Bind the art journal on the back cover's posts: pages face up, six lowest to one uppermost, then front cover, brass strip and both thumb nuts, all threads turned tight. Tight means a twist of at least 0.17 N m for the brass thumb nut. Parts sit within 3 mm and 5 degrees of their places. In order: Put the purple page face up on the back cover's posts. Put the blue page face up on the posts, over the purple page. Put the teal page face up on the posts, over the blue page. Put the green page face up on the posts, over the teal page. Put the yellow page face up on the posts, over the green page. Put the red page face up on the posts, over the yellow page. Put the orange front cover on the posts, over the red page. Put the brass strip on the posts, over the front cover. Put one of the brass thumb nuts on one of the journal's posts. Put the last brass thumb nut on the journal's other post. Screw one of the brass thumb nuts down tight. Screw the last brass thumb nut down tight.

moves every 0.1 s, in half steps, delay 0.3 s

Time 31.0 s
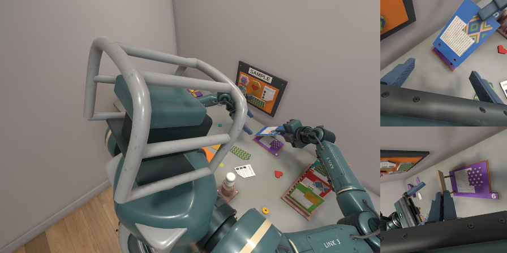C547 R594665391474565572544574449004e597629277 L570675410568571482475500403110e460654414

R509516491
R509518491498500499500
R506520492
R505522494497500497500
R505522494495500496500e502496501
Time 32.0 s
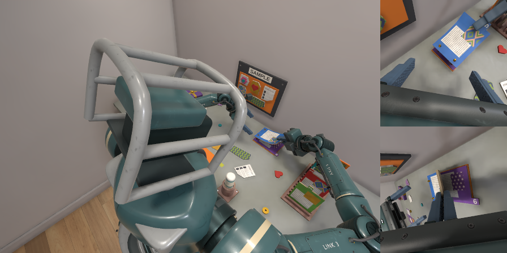C547 R597676387477569569547570446004e597632275 L570675410568571482475500403110e460654414

R499528502485500489500
R499518502490500493500
R500506500
hold
hold
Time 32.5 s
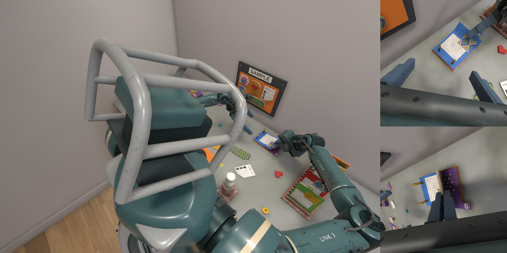C547 R597684388485579560554557438004e597630280 L570675410568571482475500403110e460654415

R502498496500500500530
R505498494
hold
hold
hold
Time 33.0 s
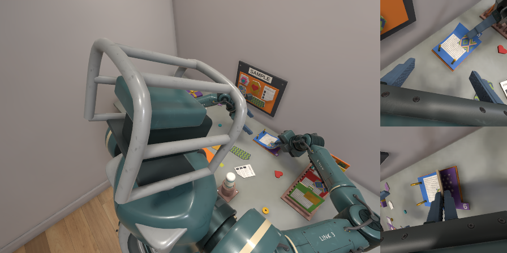C547 R597684387485579559554557438010e597629281 L570675410568571482475500403110e460654414

hold
hold
hold
R508498488489500491500
R516494479478498481500
R520482476479492479500
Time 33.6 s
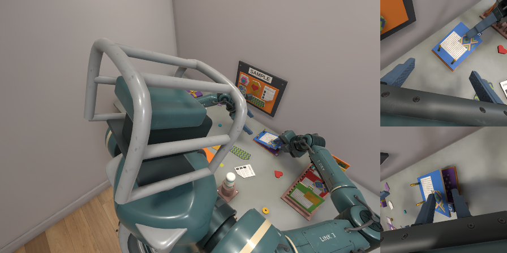C547 R598684387485579559554557438034e597629280 L570675410568571482475500403110e460654414

R518474475484486482481
R515460476490478484500 L500500500
R513450477494470489500
R512446479497466492500
R513444477499464493500
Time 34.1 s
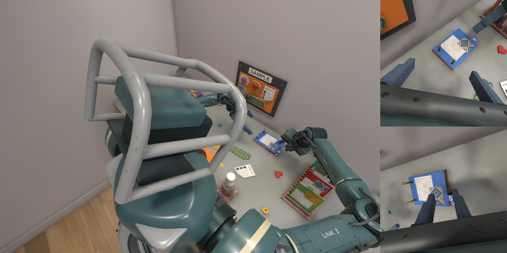C547 R602679381494589546567538435034e597622282 L570675410568571482475500403110e460654414

R513446477499464493500
R512448474499464493500
R512456473499466493500
R515460472499466493500
R514466469499464493500
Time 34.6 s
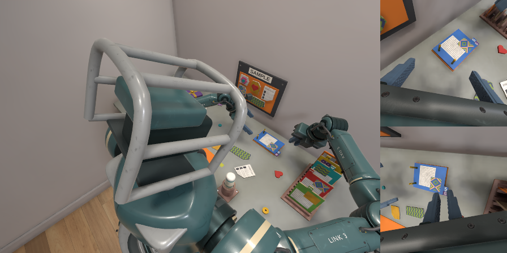C547 R605664375488590541587530460015e598616279 L570675410568571482475500403110e460654414

R515470467500464491500
R518476464500464491500
R519480463499464493500
R518484460499466493500
R519486458499466493500
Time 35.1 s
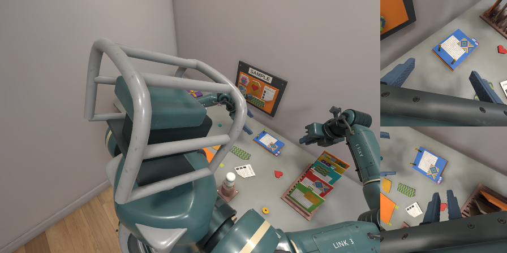C547 R609655366482592535597522492015e599612275 L570675410568571482475500403110e460654414

R521488459499464493500
R521490459499464493500
R523494460498464490500
R525496459498464490500
R525502459499464493500
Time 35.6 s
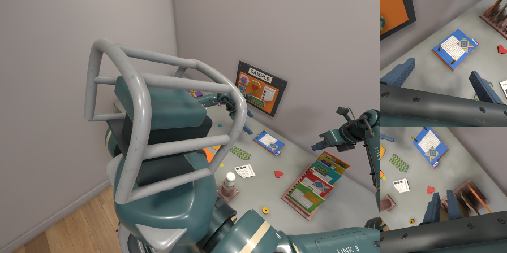C547 R615650355478594528596515525015e599611271 L570675410568571482475500403110e460654414

R525506459499464493500
R527510460499466493500
R527512464499468493500e500494491
R519510478500480496500
hold
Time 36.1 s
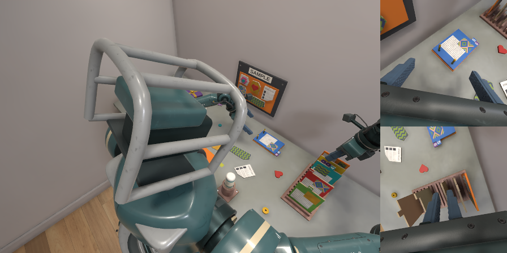C547 R622650343478596519583508555015e600610268 L570675410568571482475500403110e460654414

hold
hold
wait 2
R498516499
R498530499
R499536497
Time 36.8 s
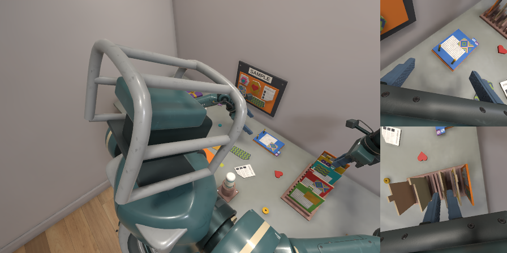C547 R625652340479596516576506565015e600610266 L570675410568571482475500403110e460654415

R499534497
R499534497
R498532499
R498520499
hold
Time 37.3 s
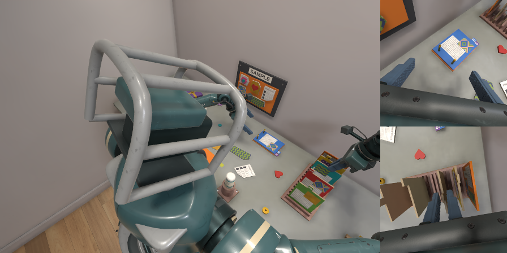C547 R625660339479596516576506565015e600613265 L570675410568571482475500403110e460654415

hold
R500500500500500500485
hold
hold
hold
hold
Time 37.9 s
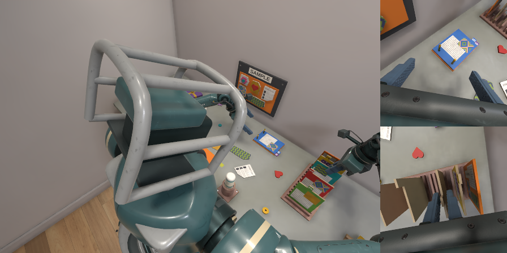C547 R625664339479596516576506565015e600615264 L570675410568571482475500403110e460654415

hold
R498478505
R492458512
R481452527
R468458541
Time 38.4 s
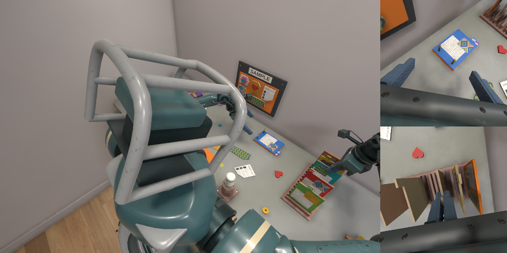C547 R624663339478596516576506565004e600615264 L570675410568571482475500403110e460654415

R455462556
R447468564499502502500
R451474561500508504500
R458482554501514507500
R469490545501520512500
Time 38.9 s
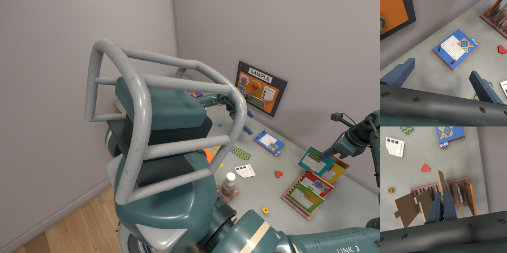C547 R616651350478596516576506565004e599610271 L570675410568571482475500403110e460654415

R477498536502524514500
R482502529502528516500
R487504525502530516500
R488504526503532517500
R488506526503532517500
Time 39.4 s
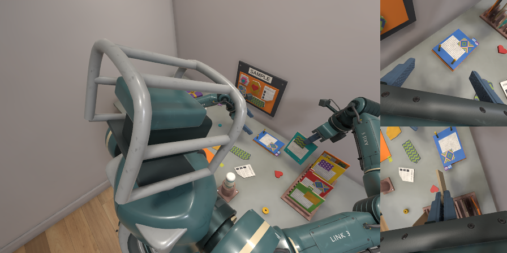C547 R606648362472594521585514551004e598609280 L570675410568571482475500403110e460654415

R489506524503532519500
R489506524503530519500
R491506525501530518500
R491508525501532518500
R489508524502532516500
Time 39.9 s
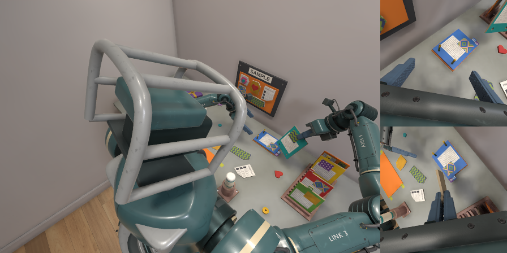C547 R603649369465588532593529524004e598612281 L570675410568571482475500403110e460654415

R490510522503530517500
R493510521503530517500e503504488
R493510521501532518500e501508492
R493510521501532518500e501514492
R493514521502530516500e501514492
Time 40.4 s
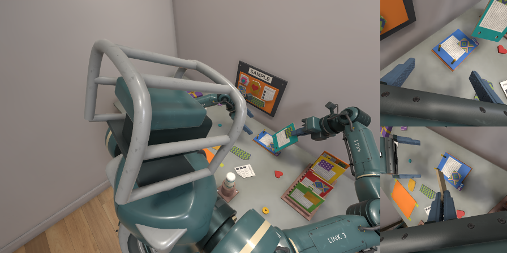C547 R600652376462581545590544497004e598616281 L570675410568571482475500403110e460654415

R494514519503530517500e502510486
R494514519503532519500e502512490
R494514517501532518500
R496514518502530516500
R494516517502530516500
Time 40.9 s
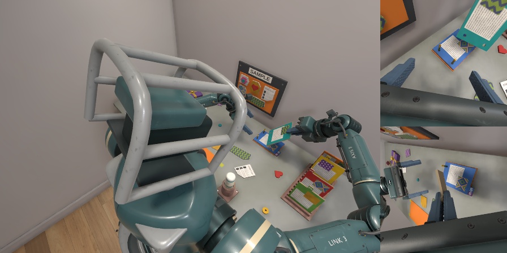C547 R598655381464574557576559473004e598619278 L570675410568571482475500403110e460654415

R494516517503532519500
R497516516503532519500
R497514516502528516500
R498508510500518509500
hold
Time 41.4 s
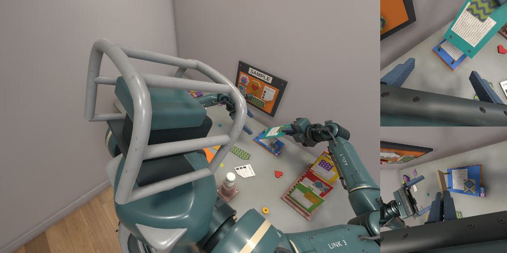C547 R597659386470567568554571454004e599622275 L570675410568571482475500403110e460654415

hold
R491506511501500498500
R482514520
R484516517501500498500
R491516509
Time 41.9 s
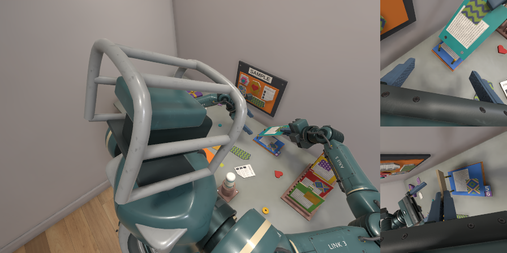C547 R597661388475565572544574449004e599622274 L570675410568571482475500403110e460654415

R497516501
R502516496
R506516492
R509518491
R509518491
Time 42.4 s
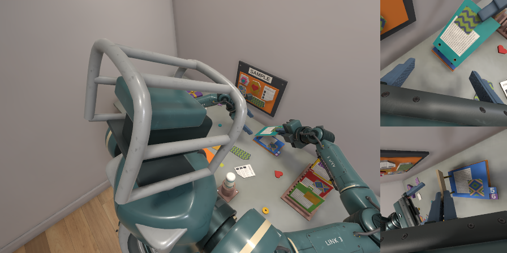C547 R594665391475565572545574449004e598624277 L570675410568571482475500403110e460654415

R509520491
R509522491
R508522493499500497500
R506524492495500496500
R505526494492500494500
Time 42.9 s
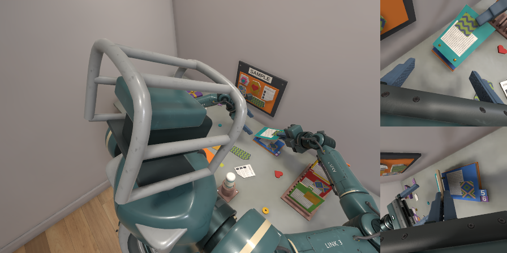C547 R596670389475565572545574449004e598627275 L570675410568571482475500403110e460654415

R503530497487500490500
R500532500484500486500
R497532501482500485500
R499530502482500485500
R500520500489500491500
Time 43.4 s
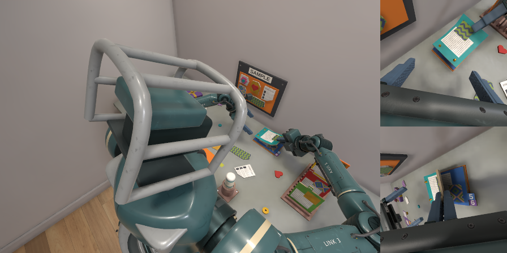C547 R597678387480571567549567444004e598627276 L570675410568571482475500403110e460654415

hold
R500500500
hold
hold
hold
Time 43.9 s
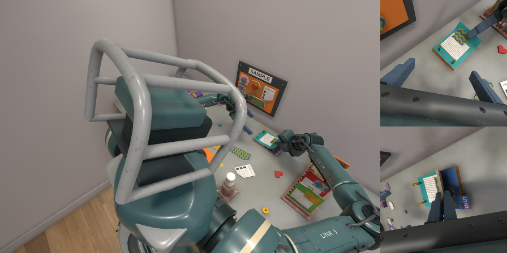C547 R597683387486579560554557438004e597625281 L570675410568571482475500403110e460654415

hold
R497502501
hold
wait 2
R502498496500500500530
R504498495
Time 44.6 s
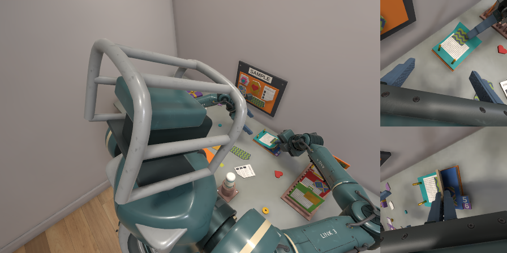C547 R597683388486579560554557438004e597625281 L570675410568571482475500403110e460654415

R504498495
hold
hold
hold
hold
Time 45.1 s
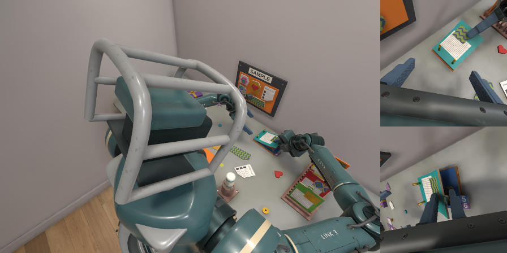C547 R597683387486579560554557438027e597625281 L570675410568571482475500403110e460654415

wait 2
R509498491489498491500
R516494479478498481500
R517484472479492479500
R511474470484486482481
R506462468489478486500
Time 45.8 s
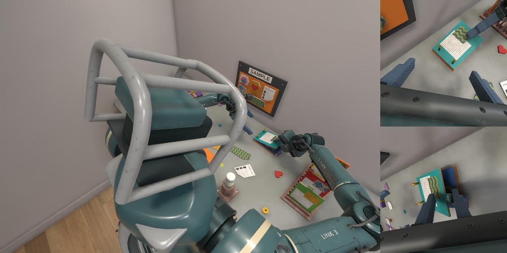C547 R598683386488581557556553436034e597623281 L570675410568571482475500403110e460654415

R501452468493470490500
R499448469497466492500
R498446466499464493500
R495448463499464493500
R496450461499464493500
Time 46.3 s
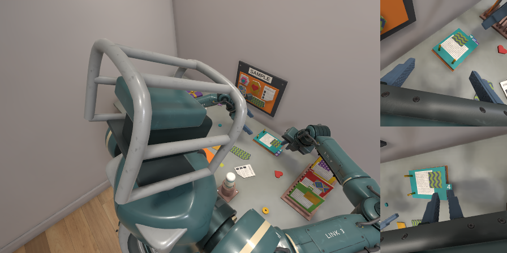C547 R601674378494589544573534441015e598615279 L570675410568571482475500403110e460654415

R493456457499466493500e502478466
R493462453499466493500
R493468448497464492500
R492472446497464492500
R489476442499464493500
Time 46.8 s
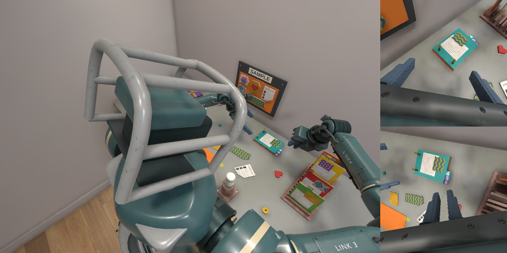C547 R600660367486591540591527469015e599609270 L570675410568571482475500403110e460654415

R489480438499464493500
R487482433499466493500
R487486431499466493500
R487488431499464493500
R490490434499464493500
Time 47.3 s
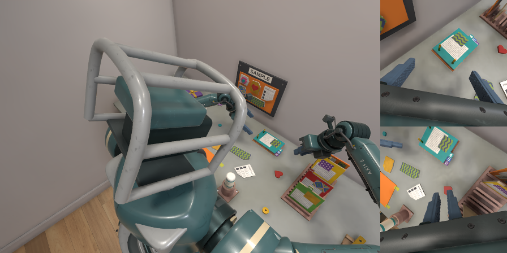C547 R597653351481592533598520502015e600607258 L570675410568571482475500403110e460654414

R494494436497464492500
R499496438497464492500
R506502443499466493500
R513506447499466493500
R520510452497464492500
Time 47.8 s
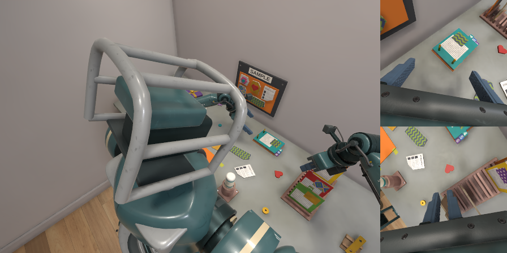C547 R594650332479594525593512534015e598607244 L570675410568571482475500403110e460654414

R523512458496466494500e494498484
R515510476499480497500
R504504491
hold
hold
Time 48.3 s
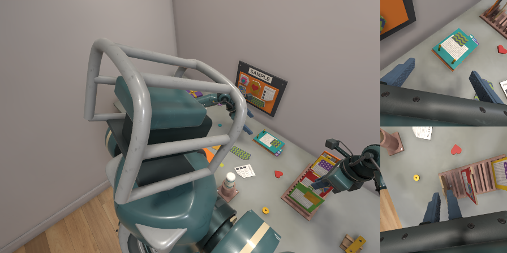C547 R598652318478596516577507563015e595609236 L570675410568571482475500403110e460654414

R499514502
R497530501
R498536499
R499534497
R498534499
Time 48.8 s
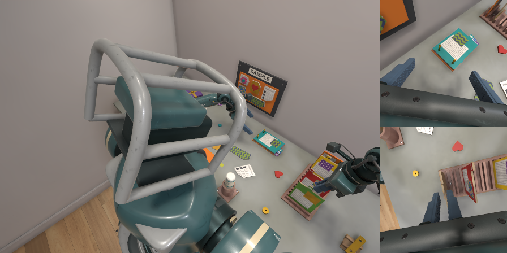C547 R599653317478596516576506565015e595609235 L570675410568571482475500403110e460654415

R498532499
R500520500
hold
hold
R500500500500500500485
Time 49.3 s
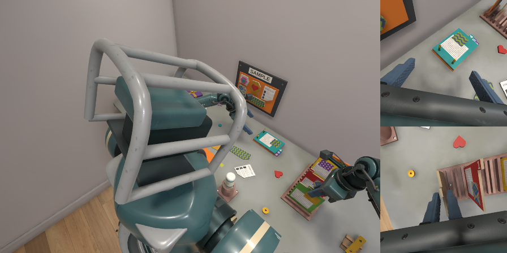C547 R598663317478596516576506565015e595612235 L570675410568571482475500403110e460654415

hold
hold
hold
hold
hold
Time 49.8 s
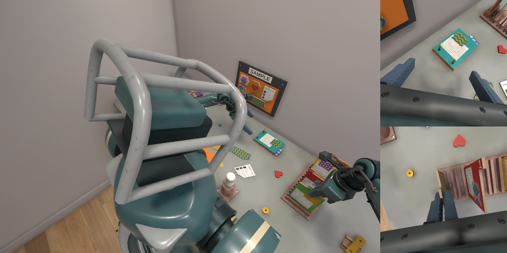C547 R599664317478596516576506565004e595612235 L570675410568571482475500403110e460654415

R496478505
R492458512
R481452527
R468458542
R455464556
R451468566500502500500e513474559
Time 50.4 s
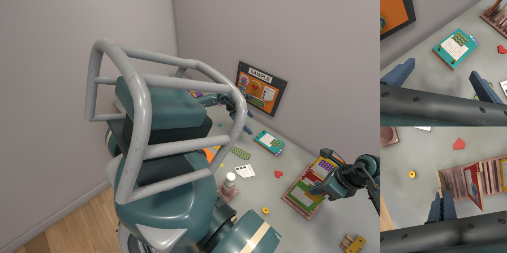C547 R598659318478596516576506565004e595611236 L570675410568571482475500403110e460654415

R457474566500508504500
R468480562501514507500
R482490555501520512500
R494498552502524514500
R505502548503528517500
